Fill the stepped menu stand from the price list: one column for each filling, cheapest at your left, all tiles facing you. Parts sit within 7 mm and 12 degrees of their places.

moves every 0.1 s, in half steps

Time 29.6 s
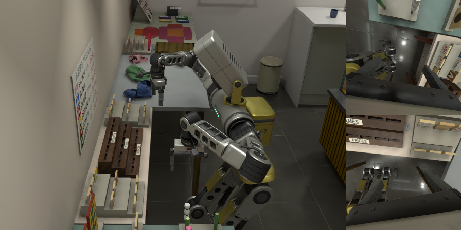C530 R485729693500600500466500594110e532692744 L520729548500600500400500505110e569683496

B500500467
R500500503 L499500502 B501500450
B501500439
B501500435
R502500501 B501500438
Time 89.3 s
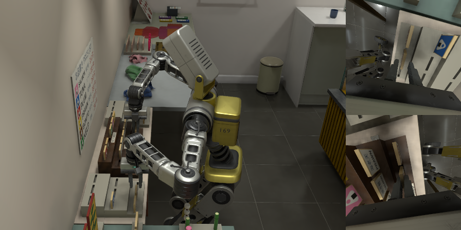C530 R459759664500600500600500502006e487689728 L469757556500600500400500498026e517706502

R500500500
hold
L500502500
R500504500 L500510500
R500510500 L500522500
R500518500 L500530500
R500522500 L500532500
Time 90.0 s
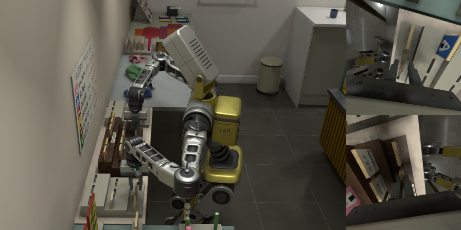C530 R459761664500600500600500502006e487690728 L469761556500600500400500498026e517706502

R500522500 L500526500
R500520500 L500518500
R500512500 L500510500
hold
L500500500
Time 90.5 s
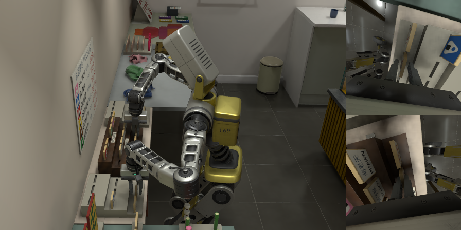C530 R460765664500600500600500502006e486692728 L469765556500600500400500498026e517706502

R500500500500500500519 L500500500500500500474
hold
hold
hold
R500498500 L500496500
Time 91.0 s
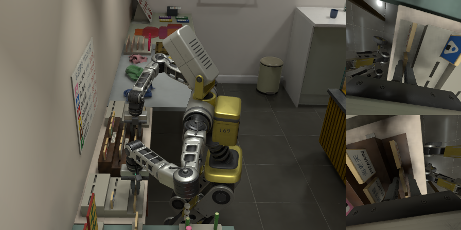C530 R460765664500600500600500502025e486692728 L469765556500600500400500498007e517706502

R500484500 L500478500
R500468500 L502458501
R500452503 L499446509
R501446508 L496444522
R503448530 L493454551
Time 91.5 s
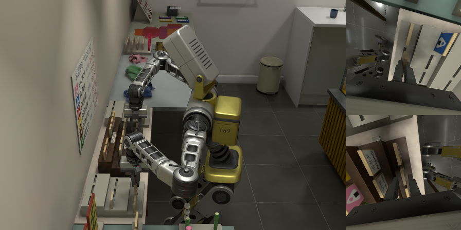C530 R460756664500600500600500502025e488688729 L468755558500600500400500498007e515705503

R507458552 L489466581
R510470571 L486478598e389468538
R512480580 L485486603e386464549
R514488584 L485494603e391460562
R514494587 L487500604e396468573
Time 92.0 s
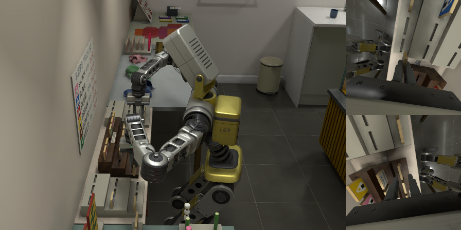C530 R462748682500600500600500502025e502686743 L465749582501600500400500498007e486697514

R513500588 L487502604
R511504587 L487504604
R512514580 L485512603
R510520571 L486518598
R507528552 L489528576
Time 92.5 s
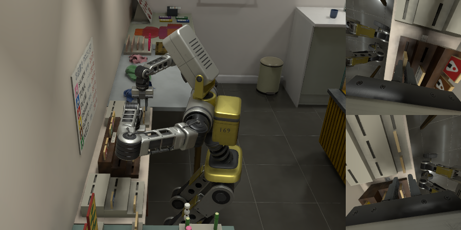C530 R465750704500600500600500502025e518692753 L461752609501600499400501498007e464693538

R505534531e520512510 L491534553
R502530511e508504503 L496534526e485508528
R500520503 L499528509
R500512500 L500516500
hold
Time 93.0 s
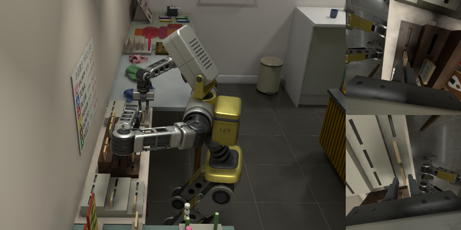C530 R466757708500600500600500502025e521694755 L460759617500600500400500498007e459695545

hold
hold
R501510498 L500504500
R501522498 L500510500
R500530500 L500516500
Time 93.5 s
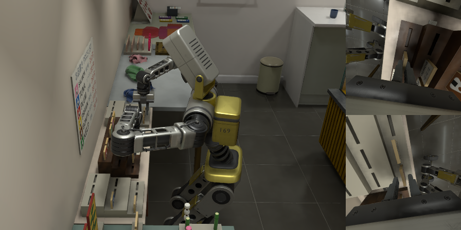C530 R466759708500600500600500502025e520695755 L460760617500600500400500498007e459696545

R497532500 L500520500
R500528500 L500522500
R500518500 L500520500
R500508500 L500512500
hold
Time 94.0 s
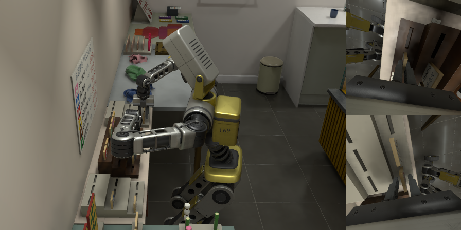C530 R466765708500600500600500502025e519697755 L460765617500600500400500498007e459699545

hold
R500500500500500500474 L500500500499500502519
hold
hold
hold
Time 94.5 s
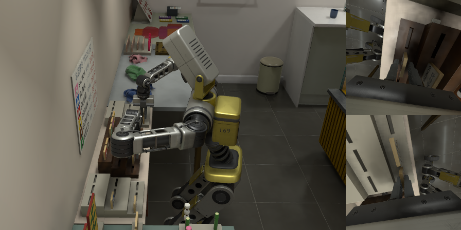C530 R466765708500600500600500502006e519697755 L460765617500600500400500498026e459698546

R500496500 L500496500
R500478500 L500478500
R501456498 L498454499
R500442490 L500432497
R499438474 L498422489
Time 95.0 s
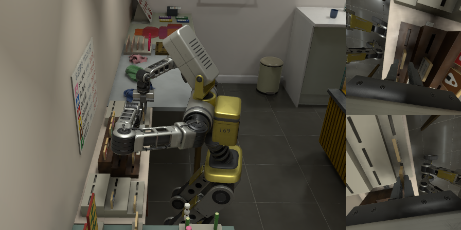C530 R466757707500600500600500502006e520694755 L460756616499600500400499498026e460694545

R496440448e468468482 L494428464
R493446421e446458466 L490442436
R493454404 L486460413
R494460399 L483474404
R492466398 L484484399e568510419
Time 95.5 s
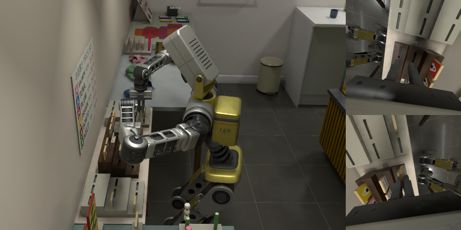C530 R464743684500600500600500502006e506685745 L457742597500600500400500498026e471691528

R490470397 L484490399e571512428
R490474397 L482496398
R492480395 L482498398
R493486394e444474417 L482500398
R493496394 L482506398
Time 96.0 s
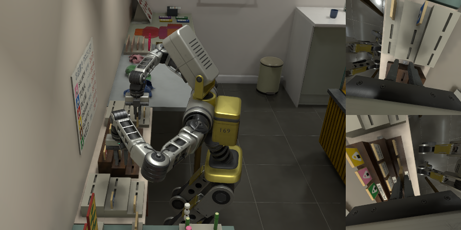C530 R462737656500600500600500502006e489678726 L452741570500600500400500498026e490697511

R492506395 L482510398
R492520398 L484512399
R491542410 L483516401
R493564428 L483522407500500500500
R496576458 L487530426
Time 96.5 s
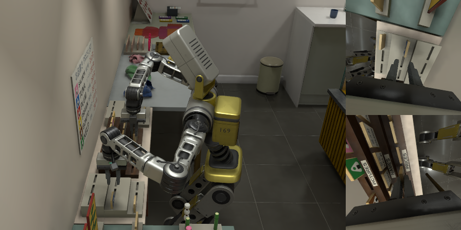C530 R460748633500600500600500502006e478680703 L448746544500600500400500498026e506702504

R499574484 L493534448
R500558497e491524491 L497532473
R500538500e496510495 L499526492
R500518500e498504499 L498516499
hold
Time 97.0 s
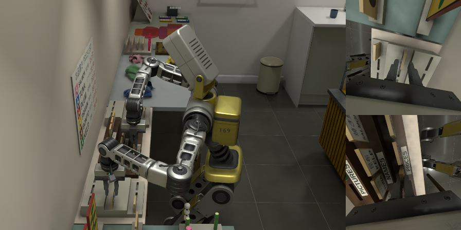C530 R460759632500600500600500502006e476686700 L447752539500600500400500498026e510704504

L500500503
hold
R500502500 L500500500
R500506500 L500510500
R500510500 L500522500
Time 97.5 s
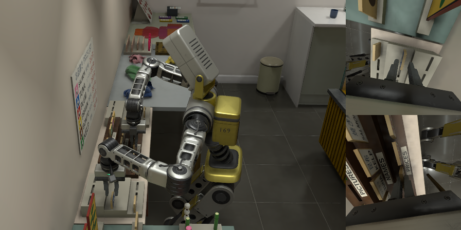C530 R460760632500600500600500502006e475686700 L447754539500600500400500498026e510704504

R500516500 L500530500
R500522500 L500532500
R500522500 L500528500
R499520502 L500518500
L500508500
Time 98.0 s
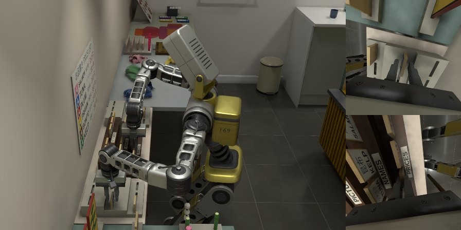C530 R460765632500600500600500502006e475689700 L447760539500600500400500498026e510704503

R500504500
hold
R500500500500500500519 L500500500500500500474
hold
hold
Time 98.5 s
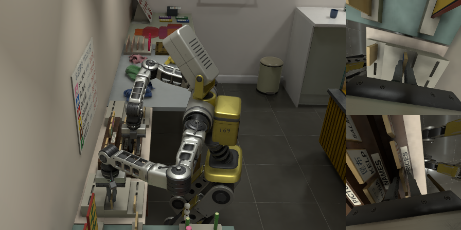C530 R460765632500600500600500502025e475689700 L447760539500600500400500498007e510704503

hold
R500496500 L500496500
R500478500 L500476500
R500454500 L499450502
R500432503 L498428516
R502422511 L494418535
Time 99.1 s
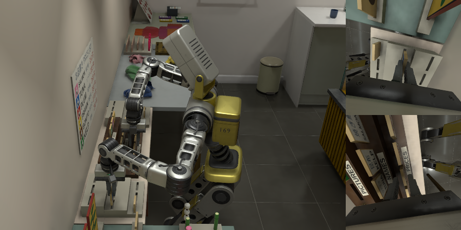C530 R460756632500600500600500502025e476685701 L447751540499600500400499498007e509703504

R504432540 L488422561
R504448570 L485432583
R505466592 L483442596e424464534
R505478602 L482450600
R506490605e551498591 L482454600
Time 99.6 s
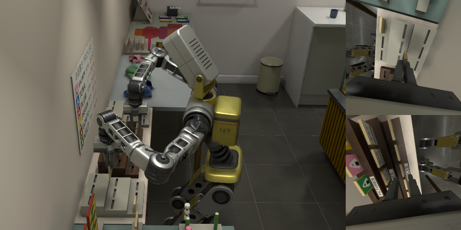C530 R461744651500600500600500502025e484680719 L443733561500600500400500498007e492696511

R506496605e555502584 L482460603
R507498603e559508582 L483464606
R507502606e563516577 L480468609
R507504606e567518571 L480472609
R506508605 L480478609
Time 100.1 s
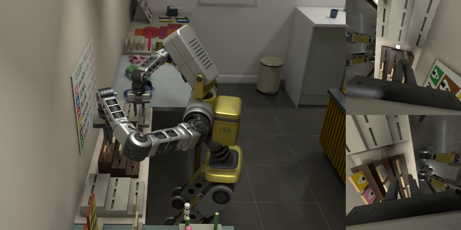C530 R463744679500600500600500502025e501682740 L438724590500600500400500498007e472686528

R506508605 L480484609
R506512605 L479490611e452474591
R507516603 L481500612e459476594
R507518603 L480510609
R506522601 L482532600
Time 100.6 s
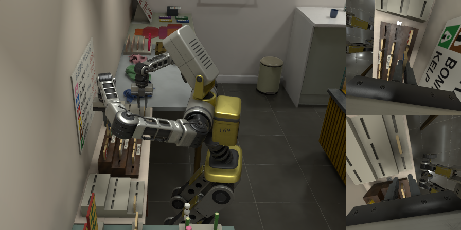C530 R465746704500600499600500502025e520690754 L434722616500600500400500498007e460680553

R504526597 L485552585
R505530578 L490570555
R505534555 L495576524
R502532528 L496564505
R499528509 L498544499
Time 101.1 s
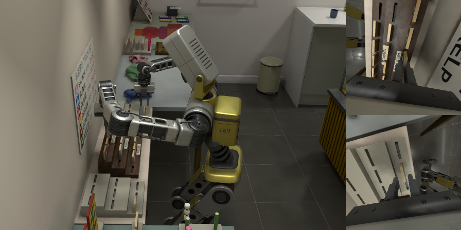C530 R466755725500600500600500502025e530696758 L431739632500600500400500498007e455687564

R500516500 L501522498
hold
L500500500
R498500499
R498502499
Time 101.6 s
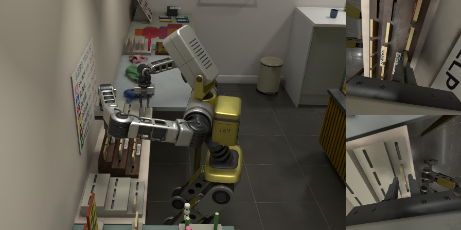C530 R466757725500600500600500502025e530697758 L431742632500600500400500498007e455689564

R500510500 L500504500
R500520500 L500510500
R500530500e496502499 L500518500
R500534500e494500498 L500522500
R500528500 L500522500
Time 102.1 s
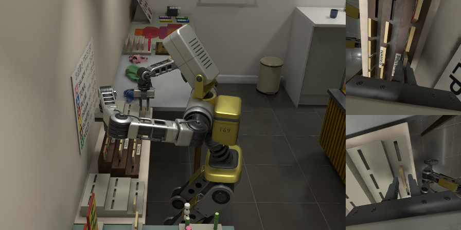C530 R466763725500600500600500502025e529697758 L431745632500600500400500498007e454690564

R500518500 L500520500
R500508500 L500512500
hold
hold
R500500500500500500474 L500500500500500500519
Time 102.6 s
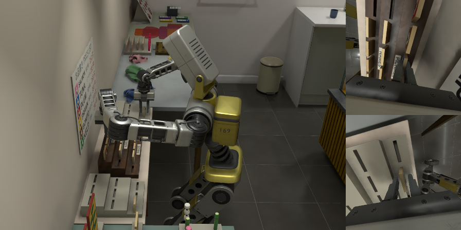C530 R466765725500600500600500502025e529698758 L431748632500600500400500498007e454692564

hold
hold
hold
L500500500
hold
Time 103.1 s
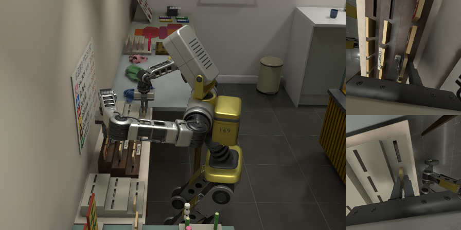C530 R466765725500600500600500502006e529698758 L431748632500600500400500498026e454692564

R500496500 L500498500
R500478500 L500484500
R500454497 L500468500
R498436486 L500456500
R497428470 L502452494
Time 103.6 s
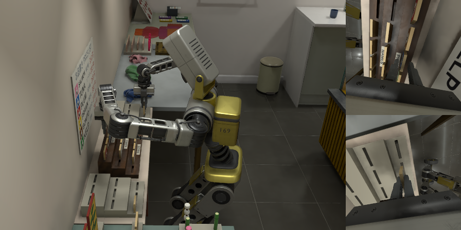C530 R465755723500600500600500502006e529696758 L431741632500600500400500498026e455689564

R491432444 L510462475
R487442419 L520476452
R484452402e438458470 L526488433
R484458399 L532496422
R484464399 L534500419e531500419
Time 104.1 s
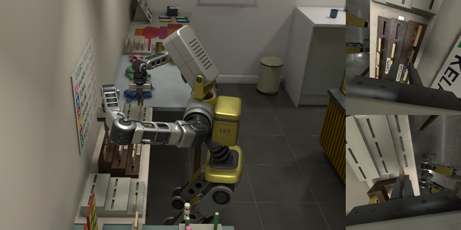C530 R462741700500600501600500502006e516687751 L437736616500600500400500498026e459687550

R483468397 L534502419e537500421
R483472397 L534506419
R484474395 L534510419
R483476394 L533510420
R483478394 L533510420
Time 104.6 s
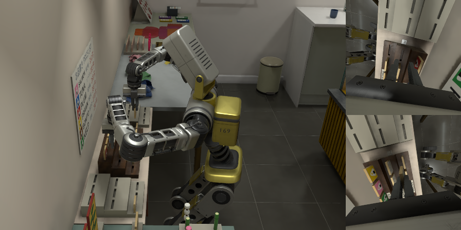C530 R457734672500600500600500502006e497678735 L446738595499600500400499498026e470690529

R482482396e446472421 L533512420
R484484395 L533512420
R483486394 L534514419
R483488394 L534516419
R483490394 L533516420
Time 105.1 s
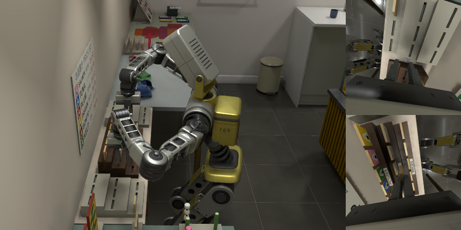C530 R453730644501600500600499502006e484673712 L455742573499600500400500498026e488696513

R483494394 L533516420
R482500391 L533518420
R482504391 L532520422
R483512394 L532522422
R483522397 L532522422
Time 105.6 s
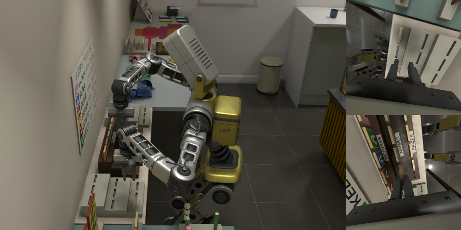C530 R448731615501600500600499502006e478675684 L464747552500600500400500498026e512704503

R485540405 L531526426e585530492
R486556421 L527528435
R489568450e501534447 L518530454
R494570478 L511532471
R496558495 L507528487
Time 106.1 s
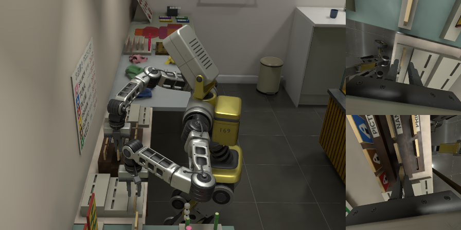C530 R446747601500600500600500502006e477684665 L469755539500600500400500498026e530709502

R500542500 L502522497
R499520502 L500512500
R499506502
hold
hold
R500504500 L500510500
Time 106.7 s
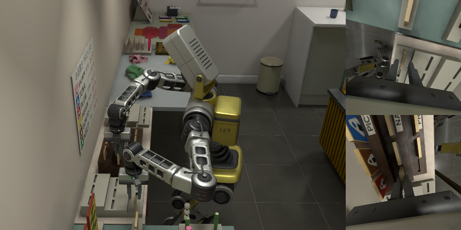C530 R446751601500600500600500502006e477687665 L469757539500600500400500498026e531709502

R499510502 L500522500
R500518500 L500532500
R500522500 L500532500
R500522500 L500526500
R500520500 L500518500
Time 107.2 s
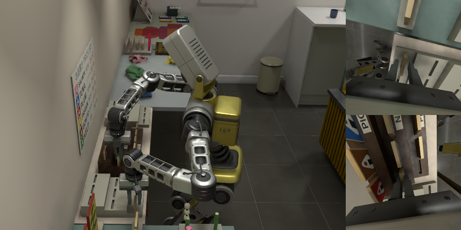C530 R446755601500600500600500502006e476689665 L469765539500600500400500498026e531708502

R500512500 L500510500
hold
hold
R500500500500500500519 L500500500500500500474
hold
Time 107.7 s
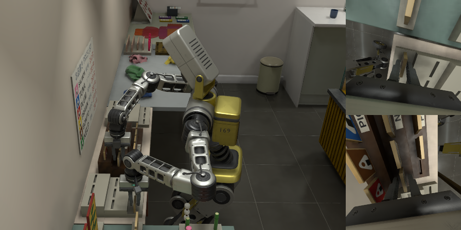C530 R446756601500600500600500502025e476690665 L469765539500600500400500498007e531708502

hold
hold
R500496500 L500498500
R500474500 L500492500
R499450502 L500482500e499510502
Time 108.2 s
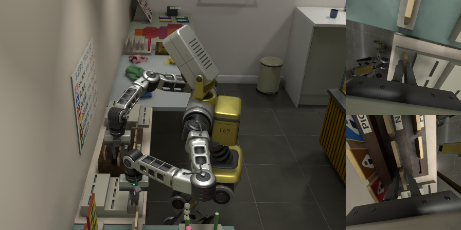C530 R446753601500600500600500502025e476689665 L469764539500600500400500498007e531708502

R498430506 L500474500
R501426516 L500468503
R503436547 L498468513
R503452581 L496470526
R502466603 L494474540
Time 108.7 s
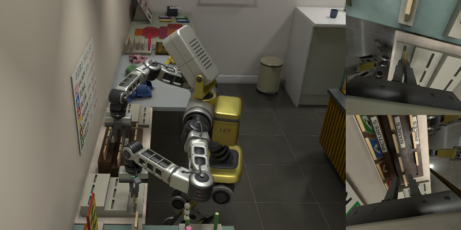C530 R446737613500600500600500502025e477679676 L468756543500600500400500498007e528709502

R503476608 L494478550
R505484610 L493484557
R504488611 L492486559
R504490611e525488599 L491488560
R504492611 L491490560
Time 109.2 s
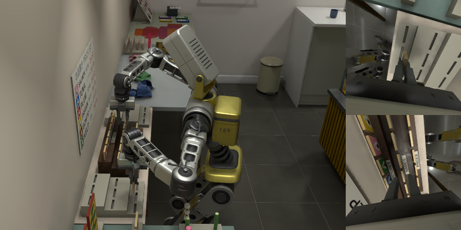C530 R447733642500600500600500502025e480675704 L466752558500600500400500498007e514705503

R504494611 L491492560
R505496612 L492494559
R504496611 L492496559
R504496611 L491496560
R504498611e553508573 L491498560
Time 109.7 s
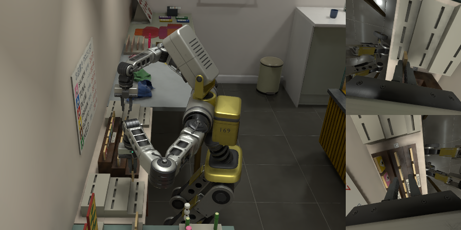C530 R448732672500600500600500502025e491677728 L464751574500600500400500498007e497700508

R504498611 L491498560e438480532
R504498611 L491500560e439478537
R504500611 L491502560e440478543
R504502611 L493504561
R504500611 L492506559
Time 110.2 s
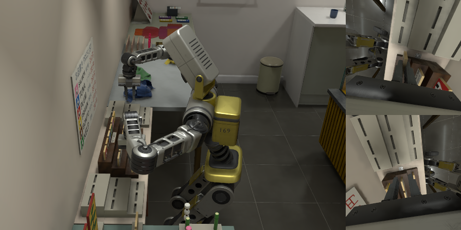C530 R449732702500600500600500502025e506681744 L462751590500600500400500498007e480695519

R503502613 L493510554
R504502611 L494512550
R504502611 L494516540
R505502610e541512522 L496520529
R504502597 L498522513
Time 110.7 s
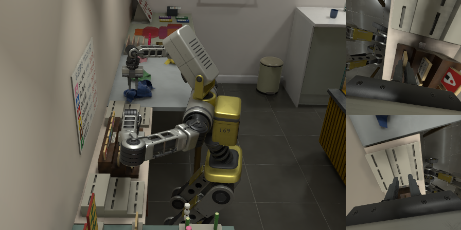C530 R451732731500600499600500502025e518686752 L461756601500600500400500498007e470695529

R503502581 L499522504
R501502557 L500518500
R500502537 L500512500
R500500517 L500506500
hold
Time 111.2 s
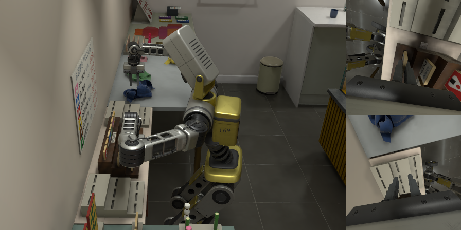C530 R451733743500600500600500502025e521688754 L461759601500600500400500498007e469697530

R500500500
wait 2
L500506500
L500512500
L500518500
L500520500
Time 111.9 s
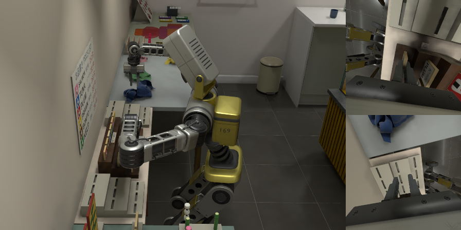C530 R451733743500600500600500502025e521688754 L461762601500600500400500498007e468698530

L500520500
L500520500500502500519
hold
L500504500500500500500
hold
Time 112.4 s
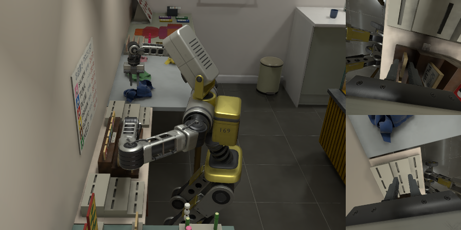C530 R451733743500600500600500502025e521688754 L461765601500600500400500499026e468700530

L500498500
L500480500
L500458500
L500436500e507466493
L500422493e513460492
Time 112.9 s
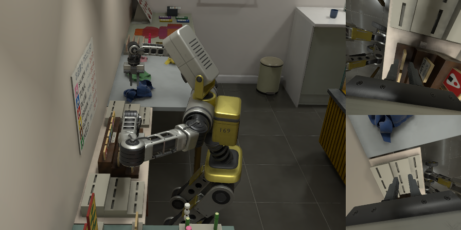C530 R451733743500600500600500502025e521688754 L461755601500600500400500499026e469696530

L497420473
L498426452
L496434433
L495440425
L495446422
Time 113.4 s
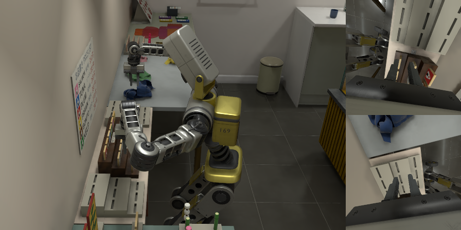C530 R451733743500600500600500502025e521688754 L460737586500600500400500499026e481691519

L496452423498500499534
L498462432
L498470444
L498480462
L498488476
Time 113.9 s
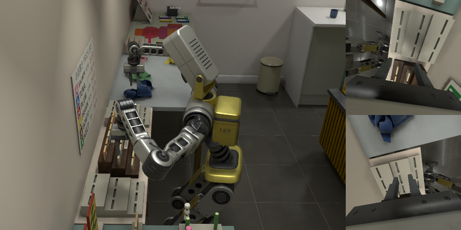C530 R451733743500600500600500502025e521688754 L459728572500600500400500499060e492694511

L498496489
hold
L500500500
hold
hold
